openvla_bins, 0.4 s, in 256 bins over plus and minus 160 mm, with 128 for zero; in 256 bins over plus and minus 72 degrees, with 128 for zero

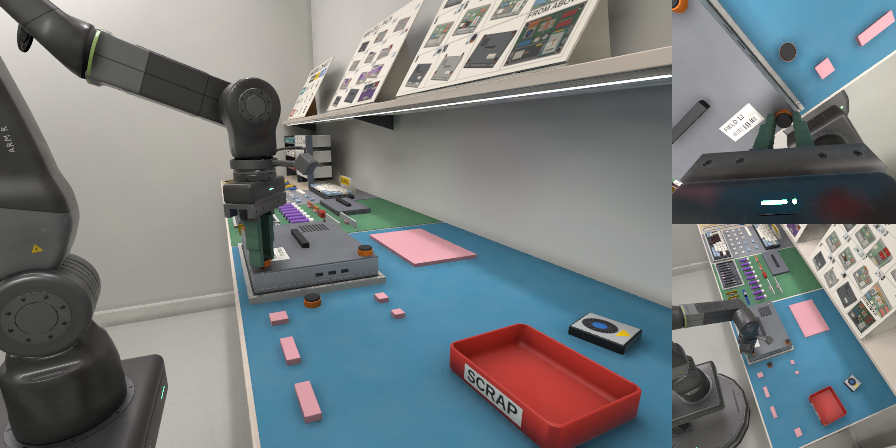R -117 50 584, 3 97 24, -29 24 -93, 24. Base. Camera 256, -3 -97 -24

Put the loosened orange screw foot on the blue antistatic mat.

128 127 128 126 82 117 47 128 128 128
